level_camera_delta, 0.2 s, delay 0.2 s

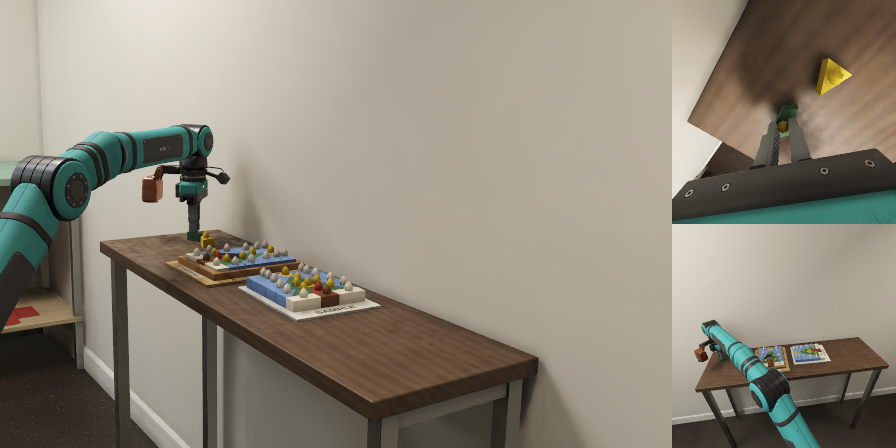R -359 401 1989, 0 100 0, -7 0 -100, 14. Camera 437, 0 19 98, 100 -3 0

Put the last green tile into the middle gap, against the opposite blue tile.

R500487500500500500492
